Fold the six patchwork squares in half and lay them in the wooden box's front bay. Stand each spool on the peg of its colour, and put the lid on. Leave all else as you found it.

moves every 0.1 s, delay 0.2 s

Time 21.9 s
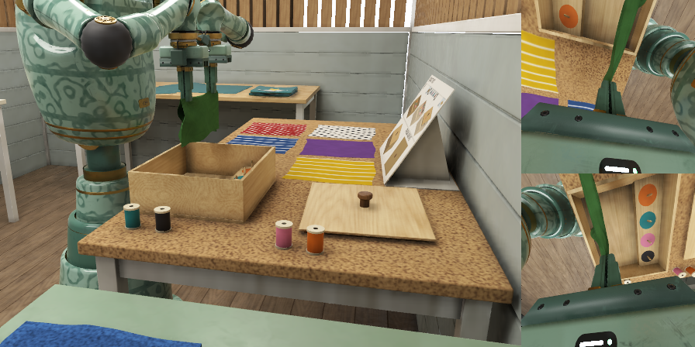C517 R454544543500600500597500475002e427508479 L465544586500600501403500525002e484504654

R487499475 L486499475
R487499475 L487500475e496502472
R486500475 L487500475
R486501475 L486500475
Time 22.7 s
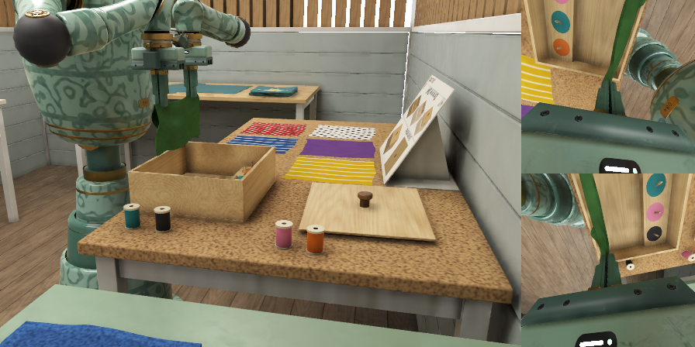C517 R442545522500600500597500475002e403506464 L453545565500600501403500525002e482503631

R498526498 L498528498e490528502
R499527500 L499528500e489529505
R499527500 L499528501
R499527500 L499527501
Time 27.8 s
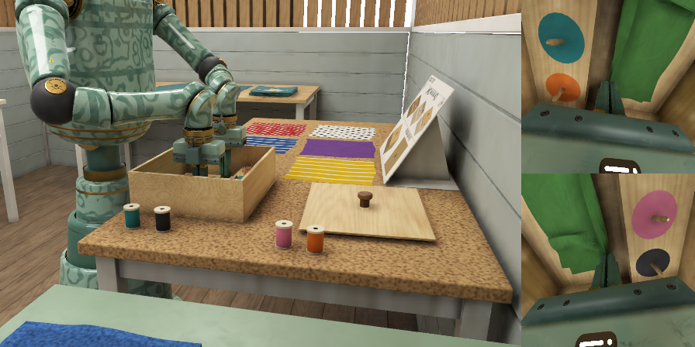C517 R465596512500600500597501475002e400535481 L476596555500600500403500525002e464532626

R502504500 L502504500
hold
hold
hold
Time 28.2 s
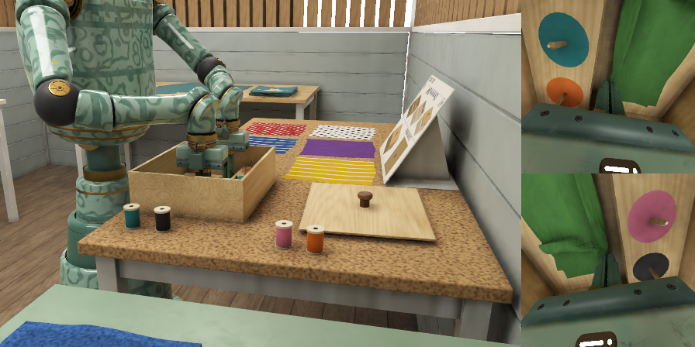C517 R467599512500600500597500475002e401536483 L478598555500600500403500525002e463532625

hold
R500499499500500500510 L500500500500500500510
R501499499500500500514 L500500500500500500514
R501498500 L500499499
R500497501 L500497499
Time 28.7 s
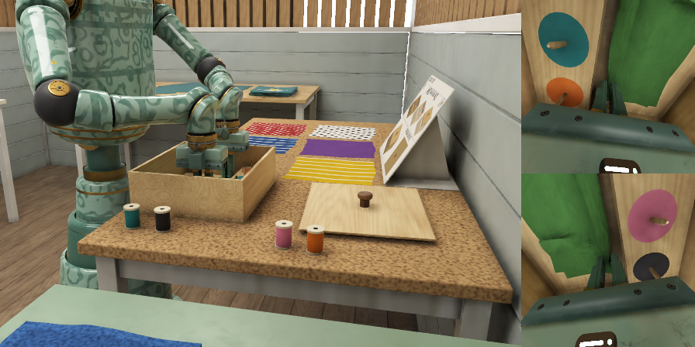C517 R467598511500600500597500475016e401536483 L478599555500600500403500525016e463532625

R499496500 L500496500
R499495500499500500504 L500495500500500500504
R500493500 L500493500
R501492500500500500506 L500491500500500500506
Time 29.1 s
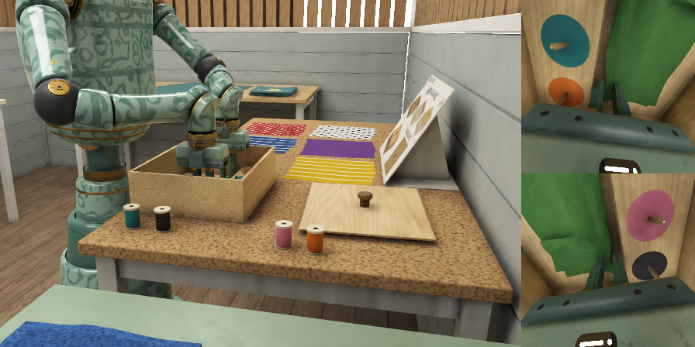C517 R467597511500600500597500475020e401536482 L478598555500600500403500525020e463532625

R501490500 L501490500
R501488500500500500508 L501488500500500500508
R500485500 L501485500
R501481500500500500510 L501481500500500500510
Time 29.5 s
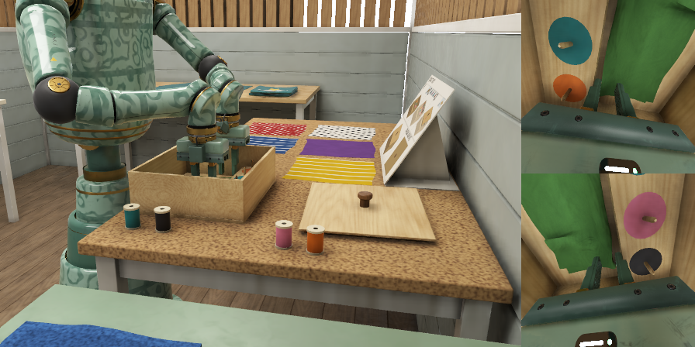C517 R467594511500600500597500475034e402534482 L478594554500600500403500525033e464531625

R500476500 L500476500
R499472500500500500506 L500472500500500500506
R499471500 L500470500
R499471500 L499471500
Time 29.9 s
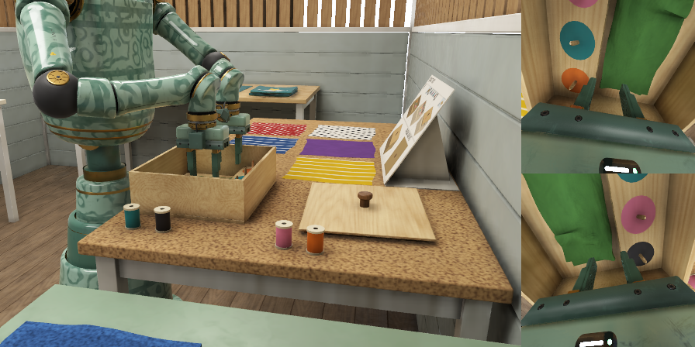C517 R467585511500600500597500475050e403531479 L478585554500600500403500525050e467529626

R500471501 L499471500
R500473500e506489495 L500473500
R500483500 L500483500
hold
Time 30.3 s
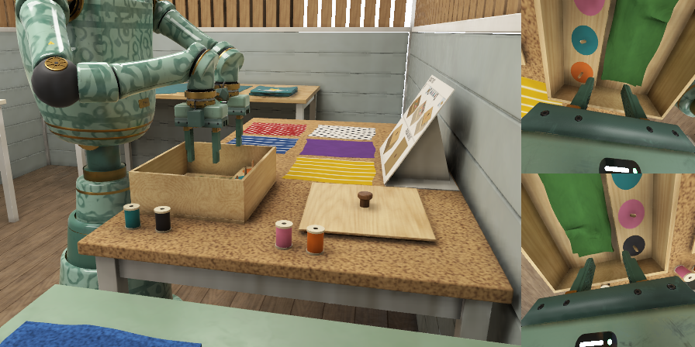C517 R467573511500600500597499475050e405525475 L478573554500600500403500525050e471524627

hold
hold
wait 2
B500505501
B500515501
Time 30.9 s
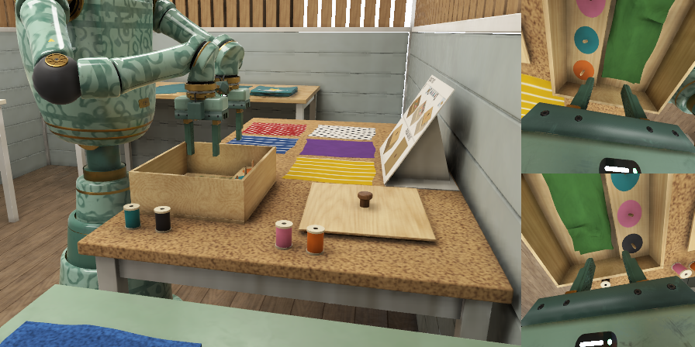C517 R467570511500600500597500475050e406524475 L478571554500600500403500525050e472521627

L500499502 B500526500
B500536500
B500544501
B500551501
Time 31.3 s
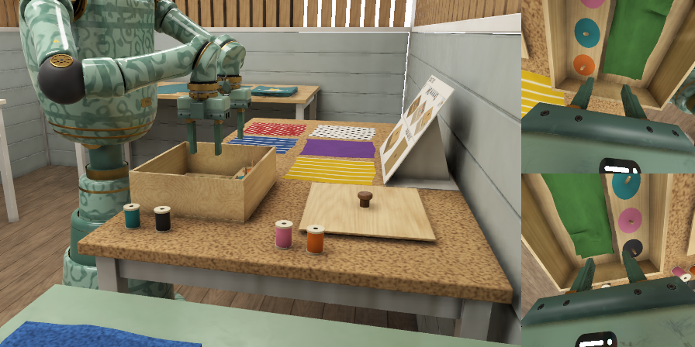C517 R469571516500600500597500475050e407524480 L480571559500600500403500525050e473521632

B500557501
B500562500
B500563501
B500563501
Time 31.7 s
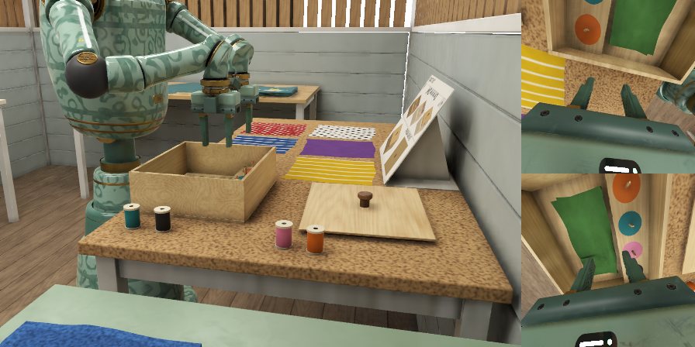C517 R474571537500600500597500475050e413524500 L485571580500600500403500525050e479521652

B500560501
B500555500
B500549501
B500541501
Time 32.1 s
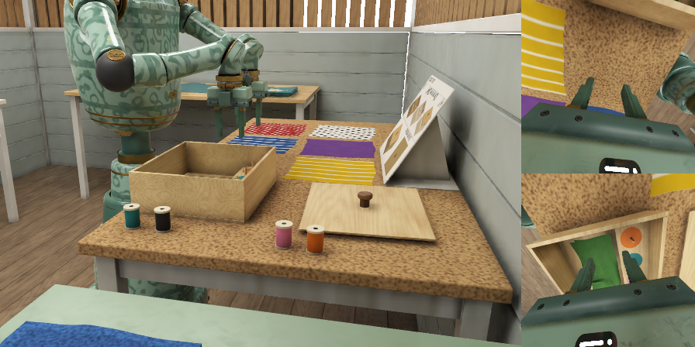C517 R481570562500600500597500475050e420524525 L492571605500600500403500525050e485521677

B500531500
B500520500
B500509500
hold
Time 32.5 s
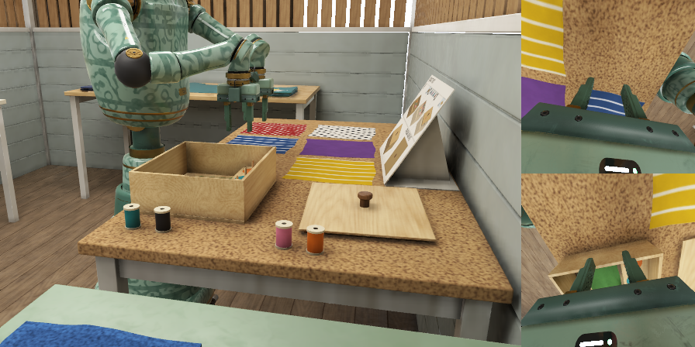C517 R486570579500600500597500476050e424524542 L496570623500600500403500525050e489521694

hold
R500500508 L500500508
R501500518 L502500518
R503501530 L503501530
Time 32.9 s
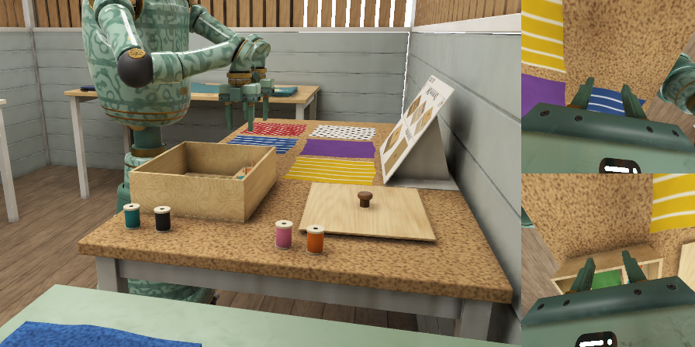C517 R486570581500600500597500475050e425524544 L497571624500600500403500525050e490521696

R503502538500501500500 L504502538500501500500
R503502542 L505503542
R503501543 L504502543
R504501543e522508525 L504502543e499504541
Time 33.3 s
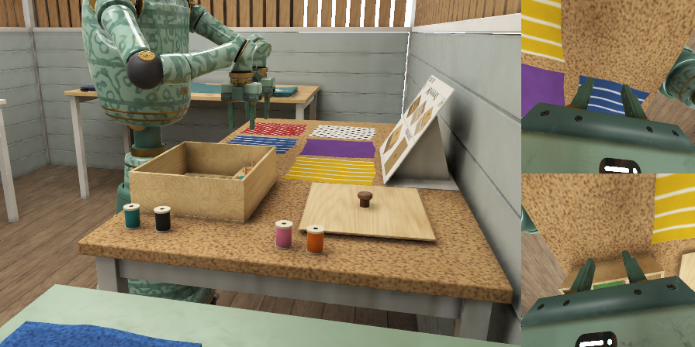C517 R487571592500600500597500475050e431526549 L498571635500600500403500525050e493523708

R504502543500501500500e521509528 L504502543501501500500
R503502543 L505503543
R503502542 L505502542500501500500
R503502542501501499500 L504502542
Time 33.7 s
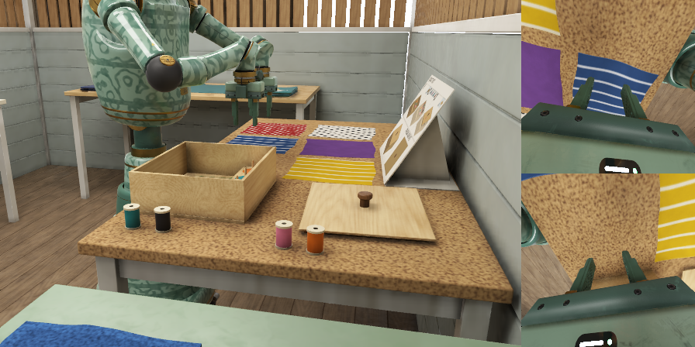C517 R489572610500600500597500474050e440529559 L501572653500600500403500526050e493524725

R503502543 L504502543
R503503543e515506534 L504504543501501501500
R503506543e513507536 L504507542
R503512540500501500500e508509536 L504512539501501500500
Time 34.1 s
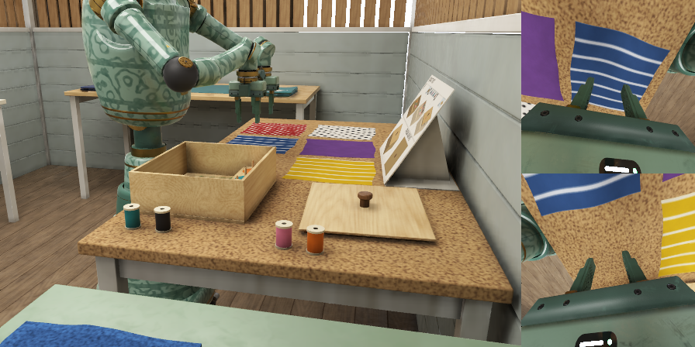C517 R491573627500600500596500473050e449530570 L503573670501600499404501527050e490523742

R502518536 L504518536
R501525532 L502525532500501500500
R500529528501501499500 L502529528500501500500
R500529522 L502529523
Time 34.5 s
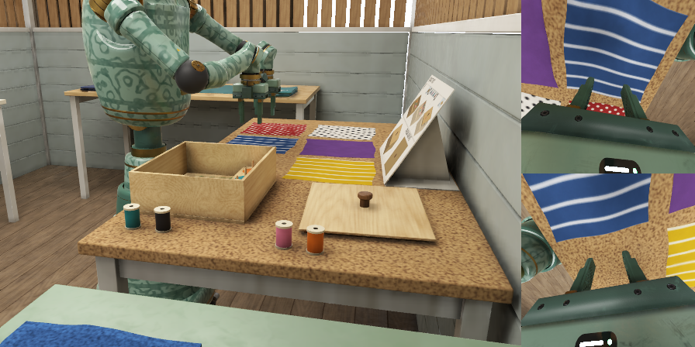C517 R493578644499600499596500472050e453533585 L505578687500600500404500528050e484523756

R500526517 L501525518e485509509
R500519512 L500519513500501500500
R500512508 L500512508
R500506504 L500506504
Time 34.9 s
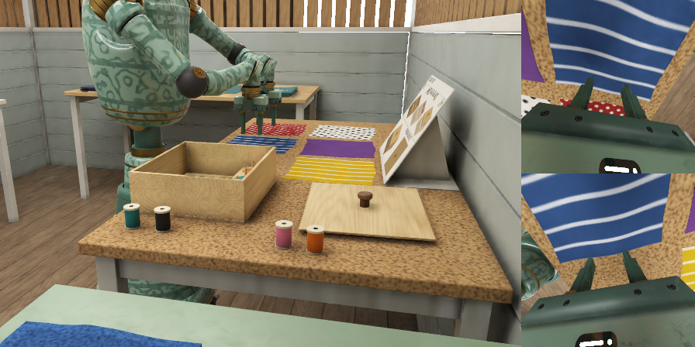C517 R493590654500600500596500471050e451538596 L506590697500600500404500529050e477526762

hold
hold
hold
hold
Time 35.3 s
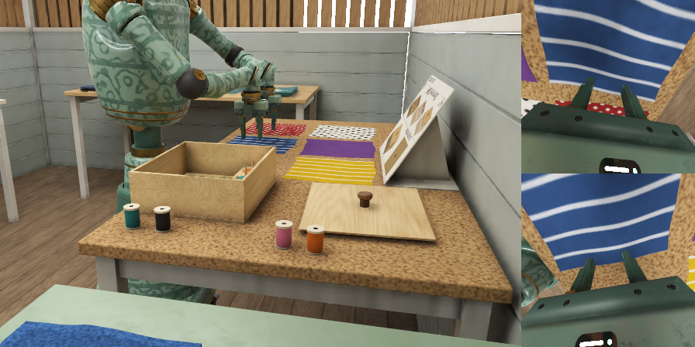C517 R493593656500600500596500471050e451539598 L506593699500600500405500530050e475527763

R500503500 L500502500
R500506500500501500500 L500506500
R499510500 L500511500
R499513501 L501514500
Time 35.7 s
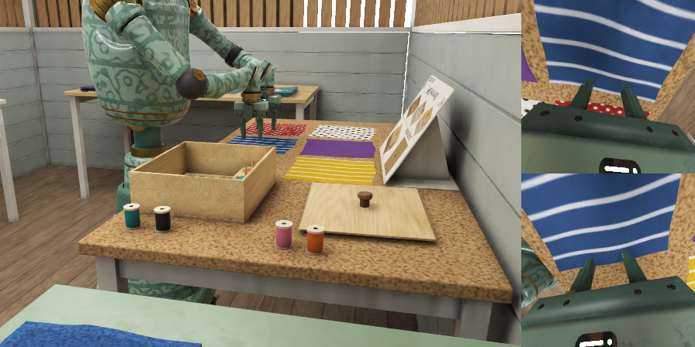C517 R493594656500600500596500471050e450539598 L507594699500600500405500530050e475527763

R499514501 L501513500500501500500
R499512501500501500500 L500511501
R500508500 L500508501
R500505500 L500506500500500499500
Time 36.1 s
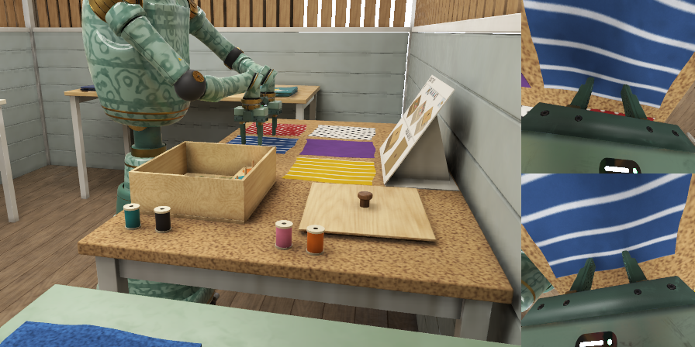C517 R493600656500600500595500470050e449540600 L507599699500600500405500530050e474529762

hold
hold
hold
hold
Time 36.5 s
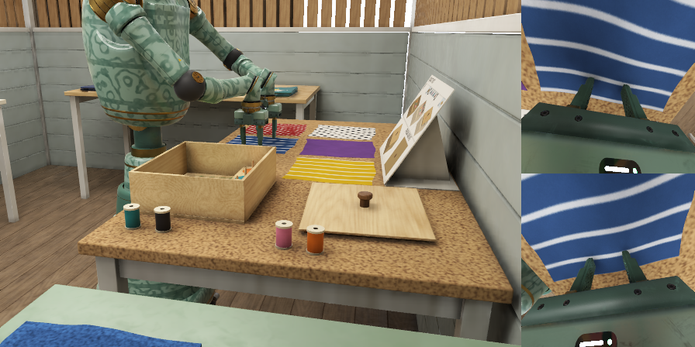C517 R493602656500600500595500469050e449541600 L507602699500600500405500531050e473530762

R500500500
R500501500 L500501500
R499502500 L500502500
R499503500 L499502500
R500503500 L499502500
R500503500 L500503500
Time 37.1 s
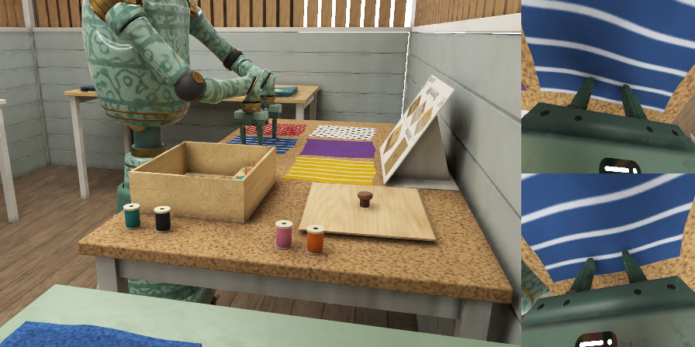C517 R493602657500600500595500469050e449541600 L507602699501600500405501531050e473531761

L500503500
R499502500 L500503500
R500503500
hold
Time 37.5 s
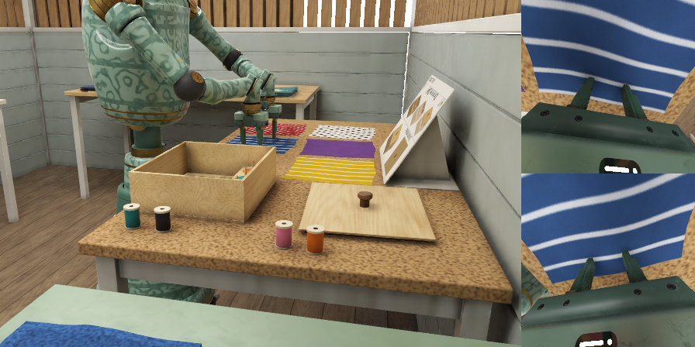C517 R493603657500600500595500469049e448541601 L507603699500600500405500531050e473531761

L500502500
hold
R499502500500500500495 L500502500500500500494
hold
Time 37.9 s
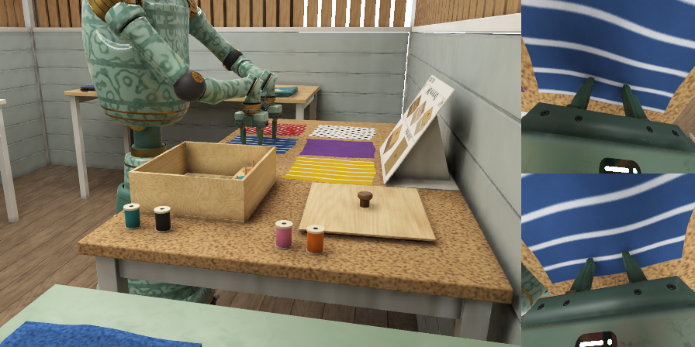C517 R493603657500600500595500469050e449541601 L507603699500600500405500531050e473531761

hold
hold
R501502499499500499494 L500502500500500499494
hold
R501502499500501499494 L500502500500500500494
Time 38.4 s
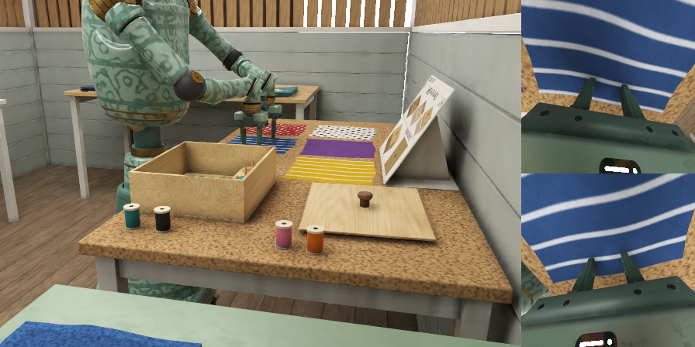C517 R493603657499600500595501469045e449541601 L507603699500600500405500531044e473531761

hold
R501503499500500500494 L501502500500499499494
hold
R501502499499500499493 L501502501500500500494
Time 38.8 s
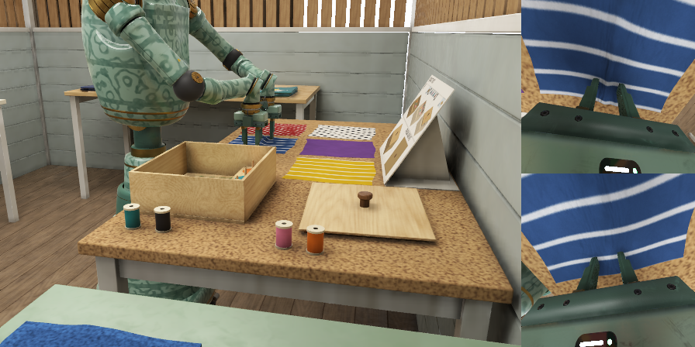C517 R493603657500600500595501469034e448541601 L507603699500600500405500531033e473531761

hold
R501502499500500499494 L502502500500500500494
hold
R502503498500500500494 L501502500500500499494
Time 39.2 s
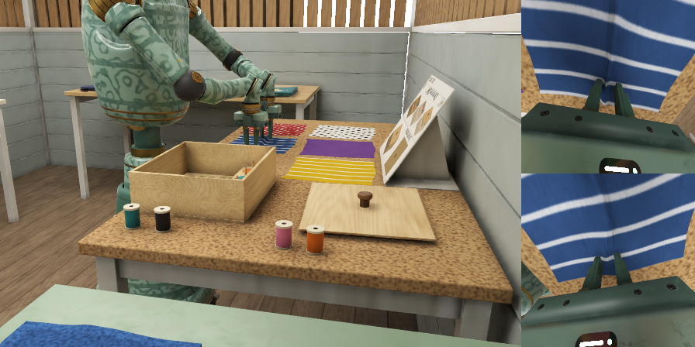C517 R493603657499600500595500469022e449541601 L507603699500600500405500531022e473531761

hold
R502502498499500499496 L501503501501500500496
hold
R501503499500501500495
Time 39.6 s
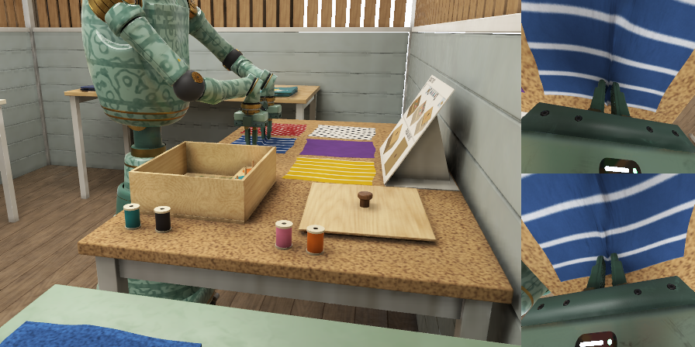C517 R493603657499600500595501469012e449541601 L507603699500600500405500531012e473531761

R501503499500501500500 L500502501
R501502499 L500502501500499499495
hold
L500503500500500500500
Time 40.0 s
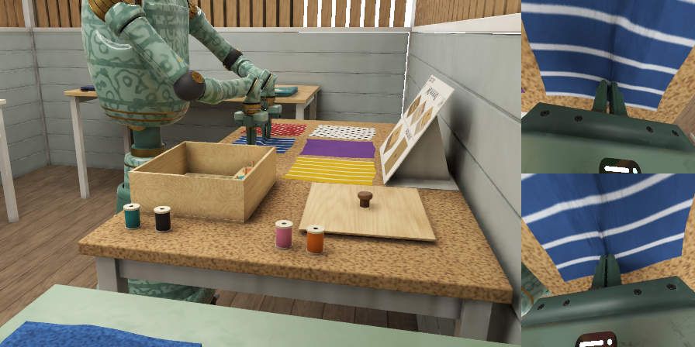C517 R493603657499600500595501469002e449541601 L507603699500600500405500531006e473531761

hold
hold
R501503499 L500502501
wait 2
R501498499 L500497501
R500492499 L500491501
R500482499 L500482500
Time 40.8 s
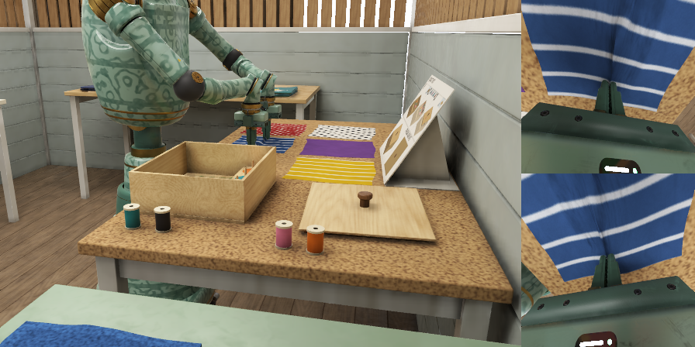C517 R493603657499600500595501469002e449541601 L507603699501600500405501531002e473531761

R499475499 L500476500
R500473499 L500473500
R500474500 L500474500
R500474500 L500474500
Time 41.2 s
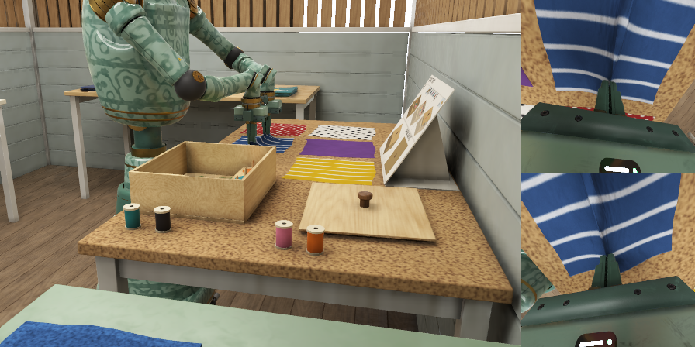C517 R493597656500600500595500469002e450540599 L507596699501600500405501531002e474528763

R500473499 L499474501
R499473499500499500500 L499473500
R499473500 L500473500500500501500
R500473500 L500473500
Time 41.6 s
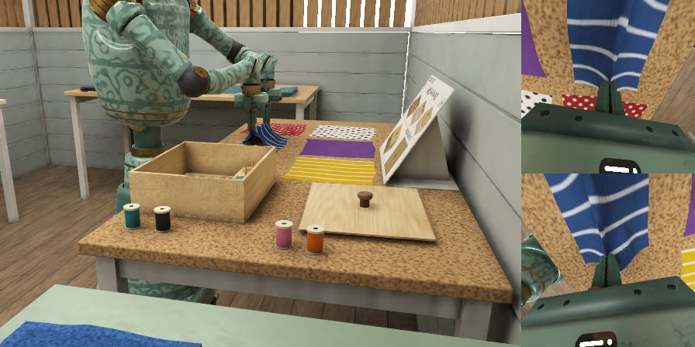C517 R493586656500600500595500469002e452537597 L507586699501600500405501531002e477524765

R500473500 L500473500
R500473500 L499473500500499500500
R500473500499499500500 L498473501500498500500
R500473499500498500500 L498473500
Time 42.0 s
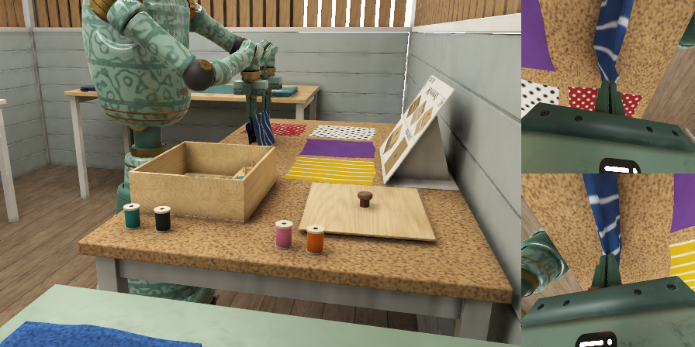C517 R493574656501600500595500470002e457532595 L507574699500600500405500531002e480518766

R500474499500498501500 L499473500501498501500
R501473499500498501500e511482498 L499473500
R501473500e511481499 L499473500500499500500
R500473500500499500500e511480498 L498473500500499500500
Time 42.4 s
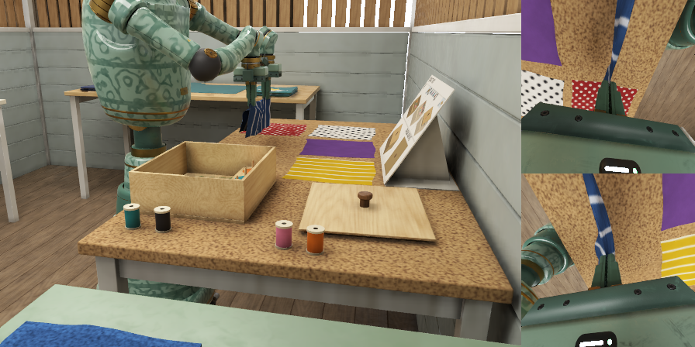C517 R494563656501600500596499471002e462524593 L507563699500600500404500528002e482512767

R500474500500498500500e511478498 L498474500500498500500
R501477499e509480498 L499477500
R501480499e507483499 L499480500500499500500
R500485500500499500500 L499485500500499500500
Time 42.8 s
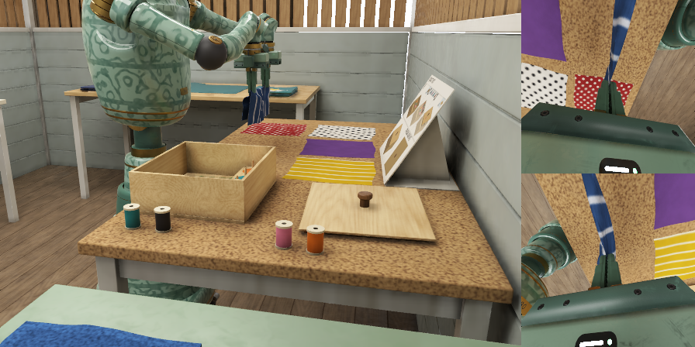C517 R494552656500600500596500474002e466516592 L506552699500600500404500526002e485505768

R500490500 L499491500
L499496500
R500498500 L500498500
L500499500
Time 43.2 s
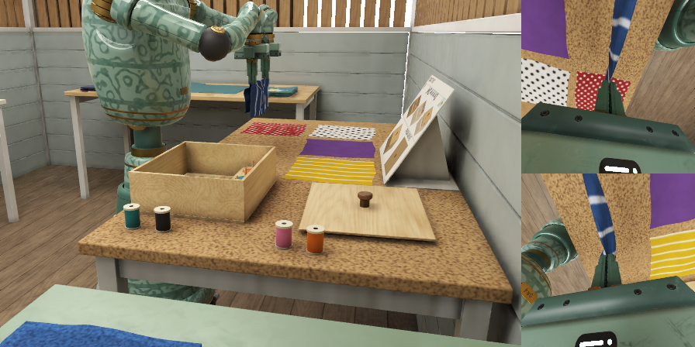C517 R494545656500600500597500475002e469510592 L506545699500600500403500525002e486501768

hold
hold
hold
hold
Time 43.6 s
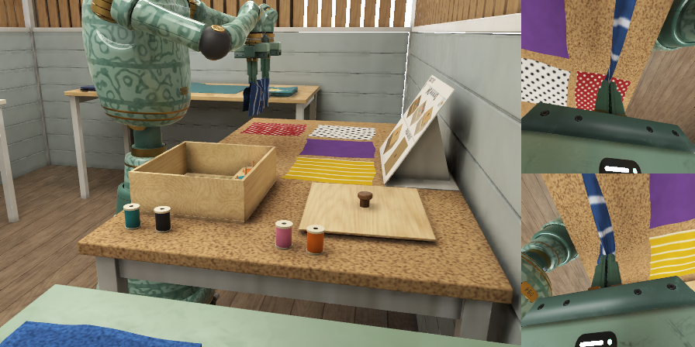C517 R495545656500600500597500475002e469510592 L506545699500600500403500525002e486501768

hold
hold
hold
hold
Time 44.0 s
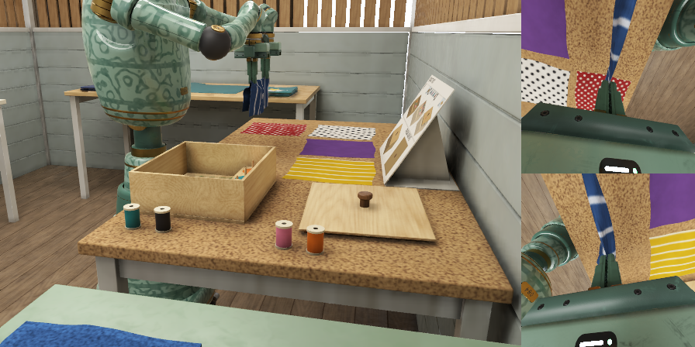C517 R495545656500600500597500475002e469510592 L506545699500600500403500525002e486501768

hold
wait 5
B500496500
B500488500
B500477500
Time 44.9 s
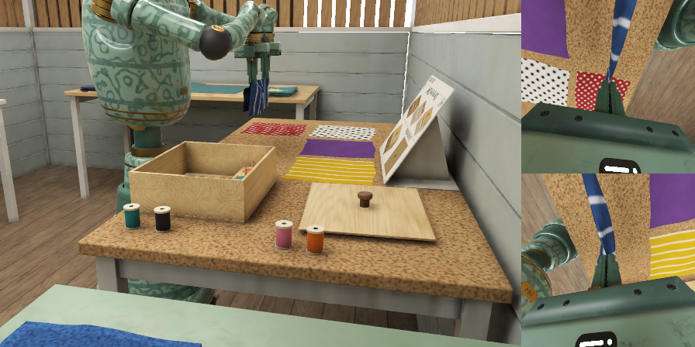C517 R495545656500600500597500475002e469510592 L506545699500600500403500525002e486501768

R499500497500500500500 B500467500
B500457500
B500450500
R499499499 B499444500
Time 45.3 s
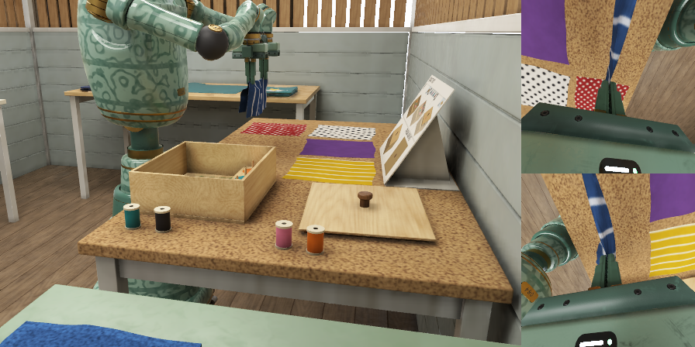C517 R493545648500600500597500475002e467510584 L504545691500600500403500525002e484501760

B499440500
B500438500
B500438499
B499440499
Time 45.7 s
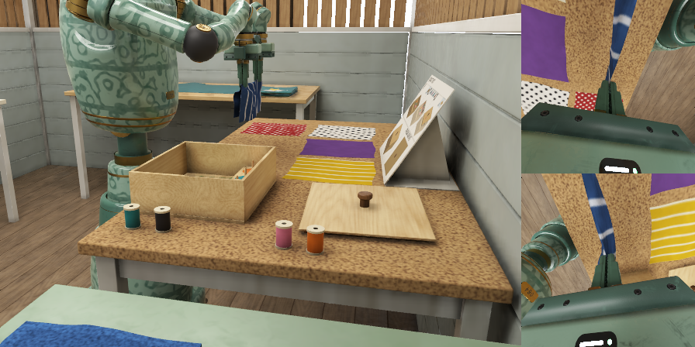C517 R487545626500600500597500475002e461510562 L498545669500600500403500525002e478501738

B499444500
B500450500
B500458500
B500467500
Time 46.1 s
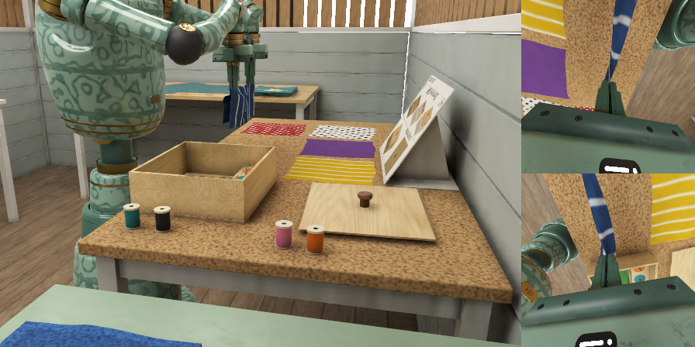C517 R480545602500600500597500475002e454510538 L492545645500600500403500525002e472501714

B500477500
B500488500
hold
hold
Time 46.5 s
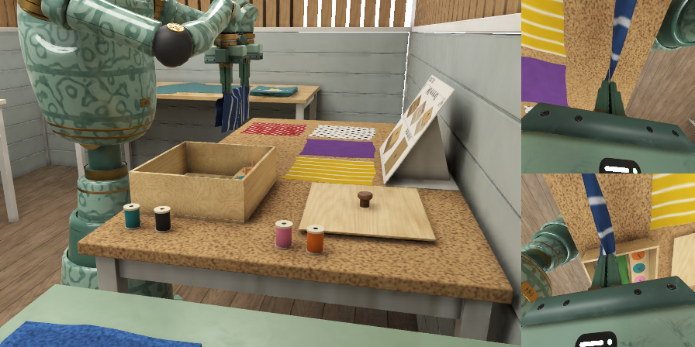C517 R476545588500600500597500475002e451510524 L488545631500600500403500525002e468501700

hold
hold
hold
hold
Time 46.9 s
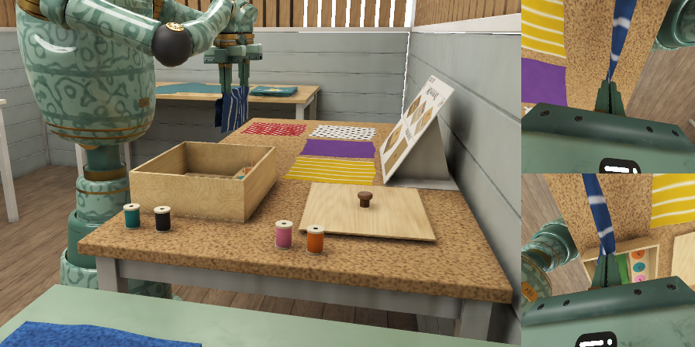C517 R476545588500600500597500475002e451510523 L488545631500600500403500525002e468501699

hold
hold
R499500499 L499499499
R497500495 L497499495
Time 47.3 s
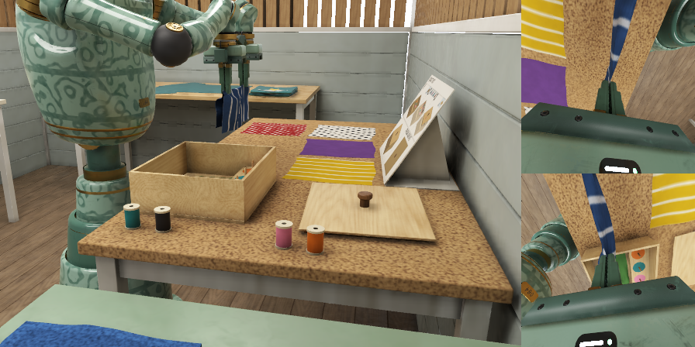C517 R476545587500600500597500475002e451510523 L488545630500600500403500525002e468501699

R494499490 L494500490
R491499483 L491500483
R488499478 L488499478
R487500475 L487499475
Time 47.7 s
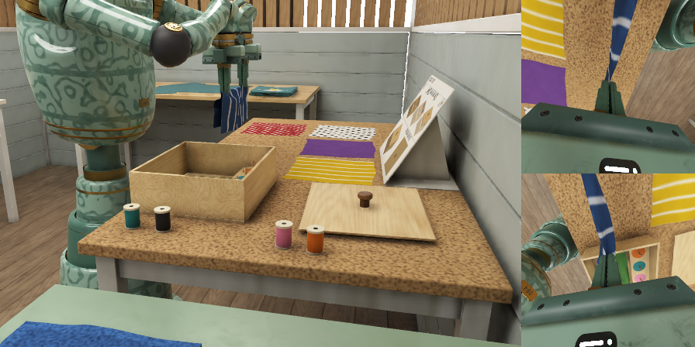C517 R475545586500600500597499475002e450510521 L487545628500600500403500525002e469501698

R487500475e492501475 L487499475
R487500476e491502476 L487499476
R487499476e490501476 L487499476
R487499475e490499475 L487500475
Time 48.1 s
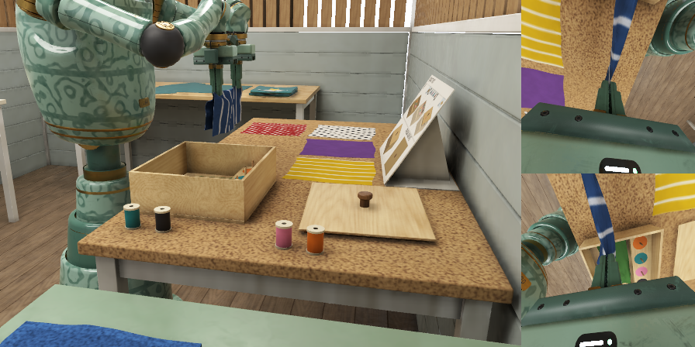C517 R470545576501600500597499475002e447510510 L482545619500600501403500525002e474501690

R487499475e489499475 L487500474
R487500475e488499476 L487500475
R488499476e487499477 L487499476
R487500476e486500477 L487499476
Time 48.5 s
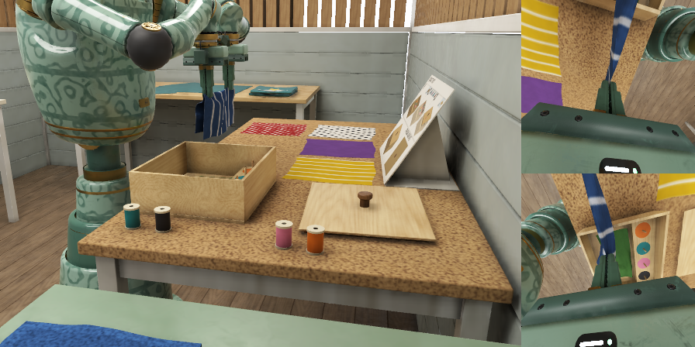C517 R465545566501600500597499475002e443510500 L476545609500600501403500525002e479502680

R487500476e484500477 L487499475
R487500475e483499477 L487499475
R487499475e482499477 L487499475499500500500
R487499476e481500478 L486499476
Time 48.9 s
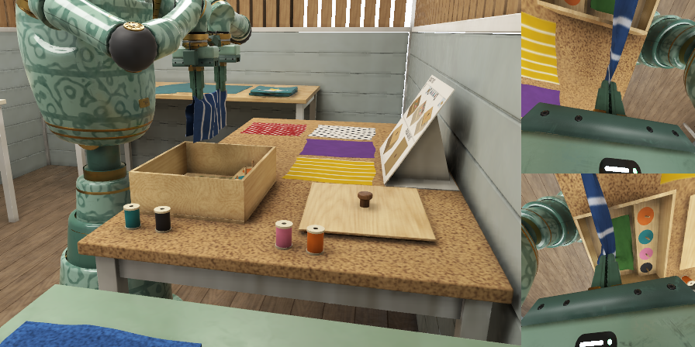C517 R459545556501600500597499475002e436510491 L471545599500600501403500525002e483501669

R487499477500500501500 L487499477
R487500476 L487499476
R487500475 L487500475
R487499475 L487499475e500501471
